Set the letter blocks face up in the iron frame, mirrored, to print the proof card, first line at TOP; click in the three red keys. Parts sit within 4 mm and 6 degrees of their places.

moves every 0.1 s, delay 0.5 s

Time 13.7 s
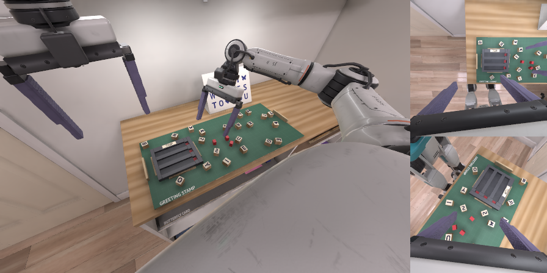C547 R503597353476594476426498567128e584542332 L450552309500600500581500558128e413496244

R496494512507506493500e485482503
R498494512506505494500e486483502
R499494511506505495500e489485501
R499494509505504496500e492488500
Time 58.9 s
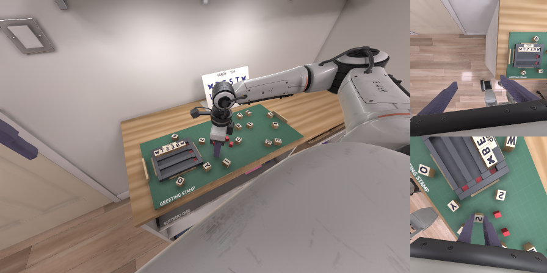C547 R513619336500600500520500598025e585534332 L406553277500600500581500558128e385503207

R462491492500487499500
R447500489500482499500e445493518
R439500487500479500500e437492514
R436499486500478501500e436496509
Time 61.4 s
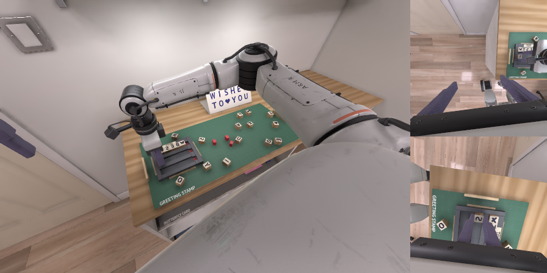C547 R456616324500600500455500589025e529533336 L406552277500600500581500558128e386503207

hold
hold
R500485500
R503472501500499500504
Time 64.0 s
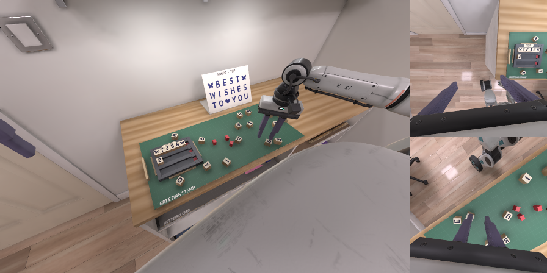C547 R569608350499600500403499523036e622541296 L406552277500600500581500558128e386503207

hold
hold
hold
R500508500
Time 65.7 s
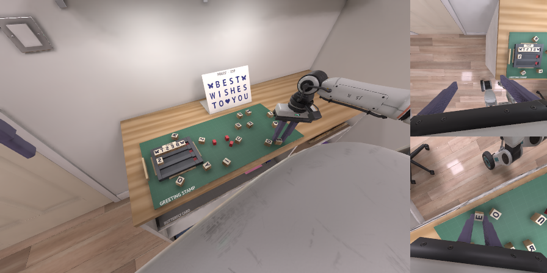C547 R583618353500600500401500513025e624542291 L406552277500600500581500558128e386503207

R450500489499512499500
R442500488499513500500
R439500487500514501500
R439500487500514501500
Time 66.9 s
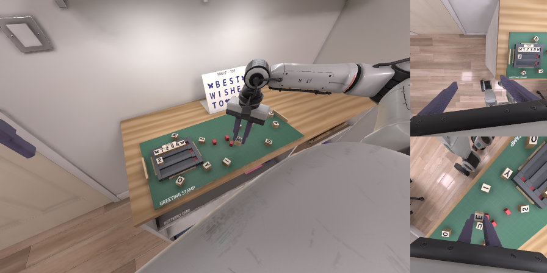C547 R528607341501600500416501554025e600533323 L406552277500600500581500558128e386503207

R439499487501514502500e441493511
R440499487501514502500
R443499489500514501500
R449500490500512501500
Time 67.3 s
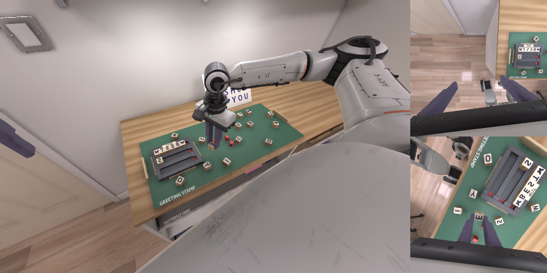C547 R501607335501600500430501571025e575529336 L406552277500600500581500558128e386503207

R462504493500509501500
R476506496501506501500
R488504499
hold
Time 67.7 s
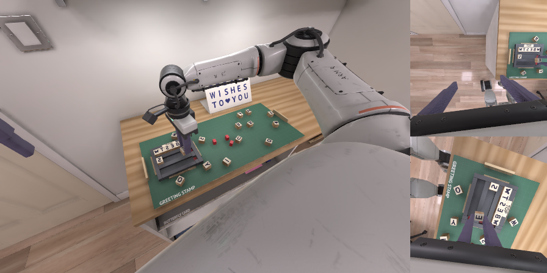C547 R475606329501600500446501584025e548527339 L406551277500600500581500558128e386502207

hold
hold
R500500500
hold
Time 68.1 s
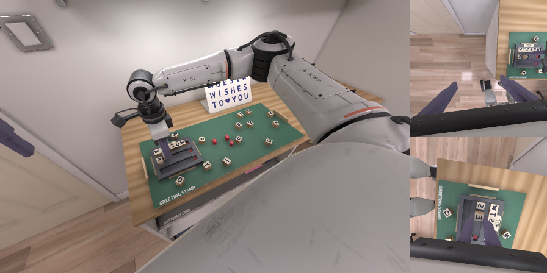C547 R463608327500600500455500589025e536528337 L406551277500600500581500558128e386502207

hold
R501508500
R501516500
R499516500
R498511500
R498508499
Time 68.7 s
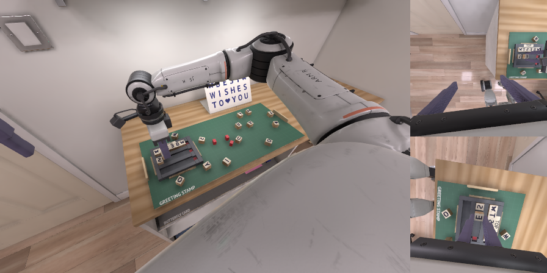C547 R463608327500600500455500589025e536529337 L406551277500600500581500558128e386502207

R498506499500501500510
R499502500500501500507
hold
R500501500
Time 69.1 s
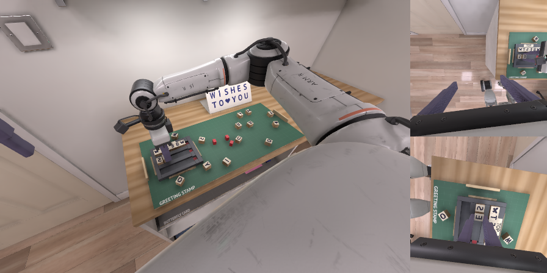C547 R462614327500600500455500589025e535532337 L406551277500600500581500558128e386502207

hold
hold
hold
hold
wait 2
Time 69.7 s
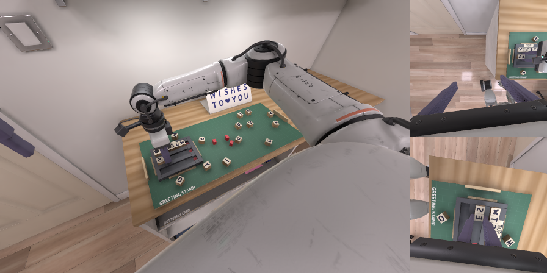C547 R462615326500600500455500589025e534532337 L406551277500600500581500558128e386502207

R500484500
R502472501500501500504
R516479509500507500500
R532494518500514500500e534493505
R545500525499519500500e545495504
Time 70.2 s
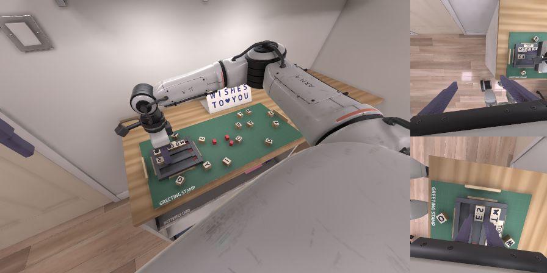C547 R462616326500600500455500589032e534532337 L406551277500600500581500558128e386502207

R551500529499522500500
R553500530500524500500
R554500530500524499500
R554500530500524499500
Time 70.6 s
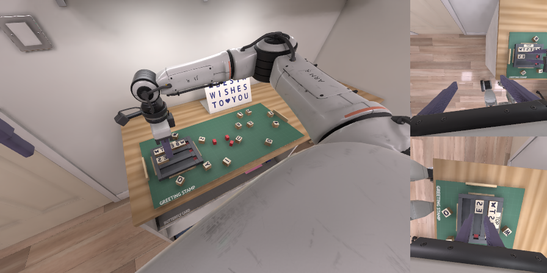C547 R469608330500600501465499594035e543528338 L406552277500600500581500558128e386503207

R553500530500524499500
R553500529500523499500e541501486
R554500530500523500500
R554500530500524500500
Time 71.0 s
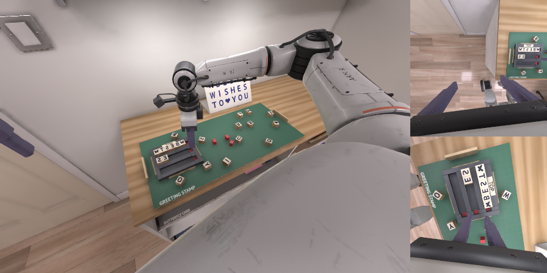C547 R492608344500600500500500600036e567528338 L406551277500600500581500558128e386502207

R554501530500524499500
R553500530500523499500
R553500530500523499500
R550500528501522499500
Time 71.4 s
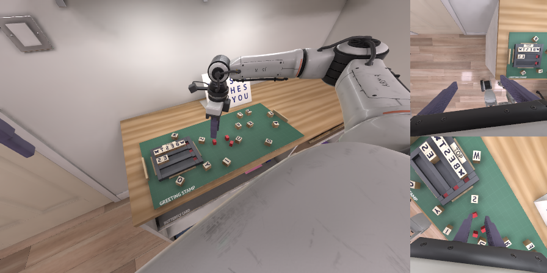C547 R516608357499600500536500593036e587531331 L406552277500600500581500558128e386503207

R545502525501520499500
R533509519500515499500
R521515512500509499500
R510511506501504499500
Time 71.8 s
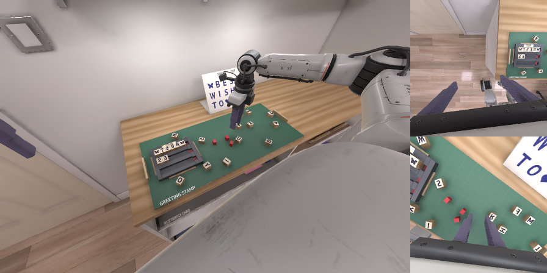C547 R540608370499600499567501574036e599533324 L406552277500600500581500558128e386503207

R503504502
hold
R500500500500500500500
hold
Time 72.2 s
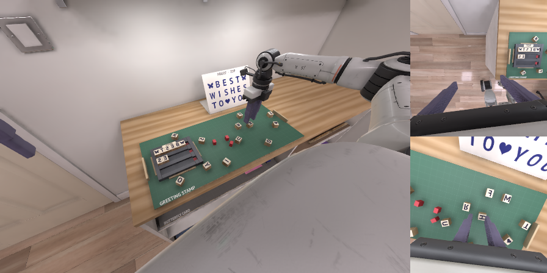C547 R555612379500600499583501556036e602535321 L406552277500600500581500558128e386503207

hold
hold
R499508501500499500500
R499514501
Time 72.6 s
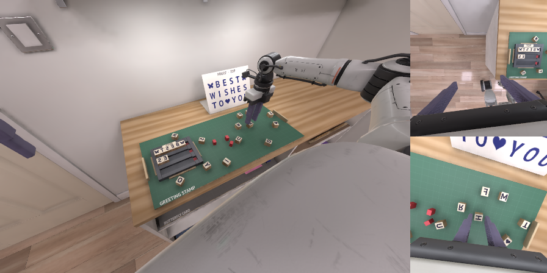C547 R556613379500600500583500555036e602535321 L406552277500600500581500558128e386503207

R500512500500499500500
R500506500500499500485
R500503500500500500500
hold
hold
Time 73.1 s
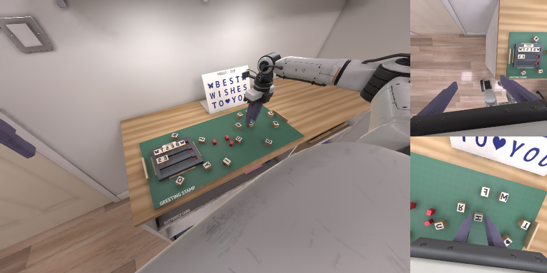C547 R556615380500600500583500556036e602536322 L406552277500600500581500558128e386503207

hold
hold
R500496500
R500478500500500500496e502494497
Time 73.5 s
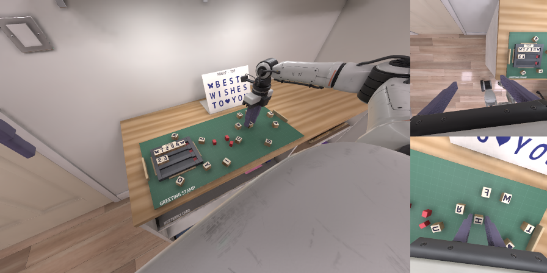C547 R556618380500600500583500556036e601536322 L406552277500600500581500558128e386503207

R497463498500501500500e502491497
R482473490500510500500e498492501
R465491481500519500500
R452499473499526500500
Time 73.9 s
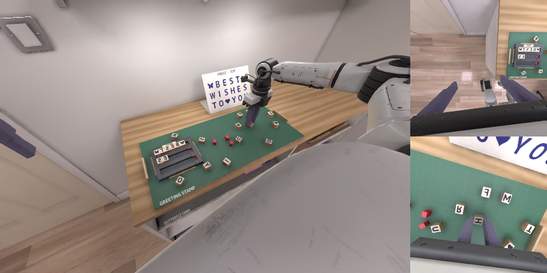C547 R556618380500600500583500556025e601536322 L406552277500600500581500558128e386503207

R445500469499530500500
R442500467500532500500
R441501467500532501500
R442500467500532501500e466491518
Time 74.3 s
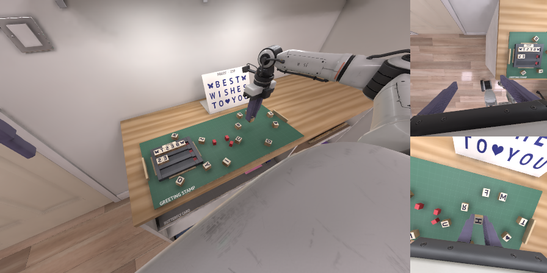C547 R550607377500600501588500547025e601533322 L406552277500600500581500558128e386503207

R442500467499533501500
R441499467500533501500
R442501466500532500500
R442500467500532501500
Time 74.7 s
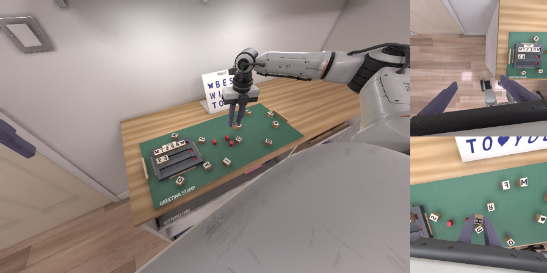C547 R526607363501600501600499504025e590531329 L406552277500600500581500558128e386503207

R442500468499532501500
R446500470499530501500e445493503
R451500473500528501500e450493499
R463502479501521501500e464500498
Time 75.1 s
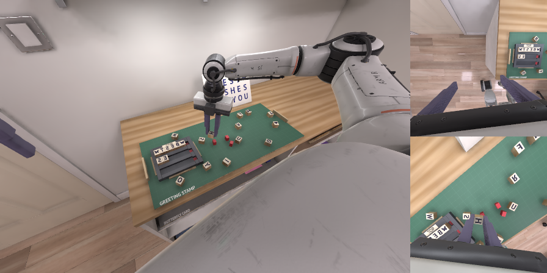C547 R500607348501600501590500456025e570528337 L406552277500600500581500558128e386503207

R477506486500513501500e477504498
R489505494500507501500
hold
R500500500
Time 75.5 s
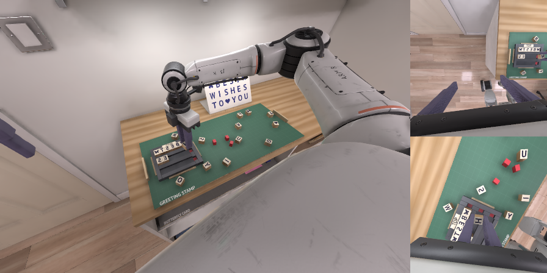C547 R476607334501600500560500420025e546525338 L406552277500600500581500558128e386503207

hold
hold
R500508501
R500515501
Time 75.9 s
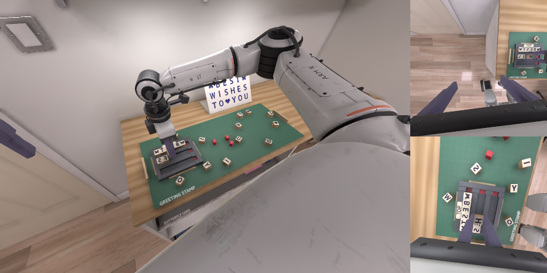C547 R467609329500600500545500411025e540526338 L406552277500600500581500558128e386503207

R499516500
R499512499
R499508499
R498507499500500500510
R498502500500500500507
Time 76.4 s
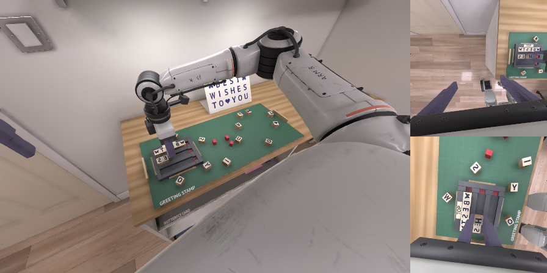C547 R467611329500600500545500411025e539528338 L406552277500600500581500558128e386503207

R499500500
hold
hold
hold
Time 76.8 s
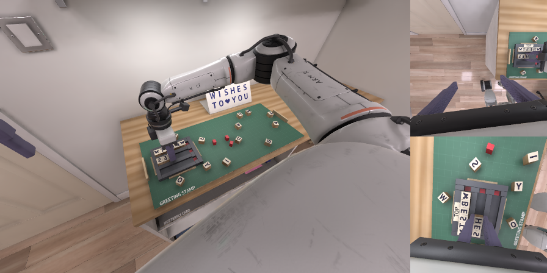C547 R466616329500600500545500411025e538530338 L406552277500600500581500558128e386503207

hold
hold
R500485500
R503472502499498500504
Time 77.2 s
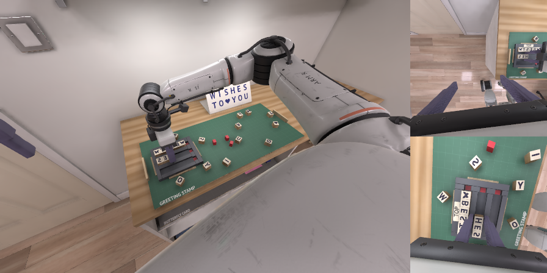C547 R466616328500600500545500411032e538530338 L406552277500600500581500558128e386503207

R515479512500488500500
R528494523500477500500
R539500531500468500500
R545501535500463500500
R544500535500463499500
R540502532500466499500e535501496
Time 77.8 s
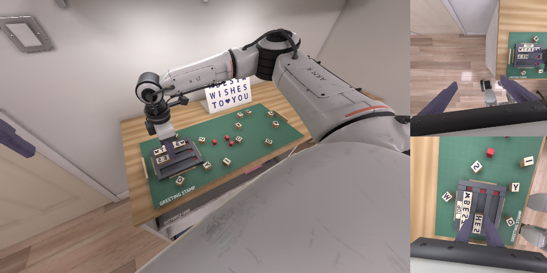C547 R469608331500600500552500415036e542527338 L406552277500600500581500558128e386503207

R530509524500475500500
R519515515500484500500
R509512508500492499500
R502504503501497499500
